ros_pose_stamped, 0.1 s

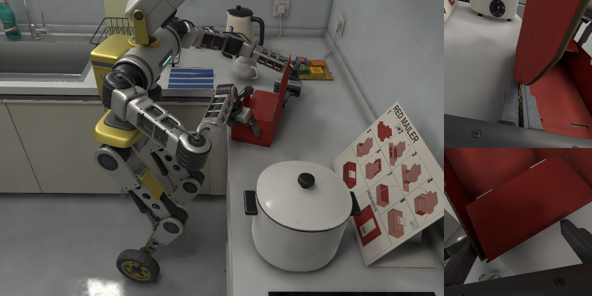R 379 32 65, 23 39 -89, 93 -35 9, 110. L 494 253 54, -7 -96 -26, -100 7 1, 3. Base. Camera 573 -1060 896, -18 74 -64, 97 26 2
right_pose: {position: {x: 0.3788, y: 0.0320, z: 0.0652}, orientation: {x: -0.793, y: -0.562, z: -0.214, w: 0.096}}
right_gripper: {position: 0.1100}
left_pose: {position: {x: 0.4938, y: 0.2528, z: 0.0540}, orientation: {x: 0.544, y: -0.577, z: 0.412, w: 0.449}}
left_gripper: {position: 0.0025}
base: {forward: 0.0000, left: 0.0000, turn_left: 0.000}

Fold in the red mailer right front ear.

right_pose: {position: {x: 0.3813, y: 0.0362, z: 0.0691}, orientation: {x: -0.776, y: -0.582, z: -0.226, w: 0.088}}
left_pose: {position: {x: 0.4925, y: 0.2510, z: 0.0492}, orientation: {x: 0.544, y: -0.583, z: 0.404, w: 0.448}}
left_gripper: {position: 0.0000}
base: {forward: 0.0000, left: 0.0001, turn_left: 0.000}
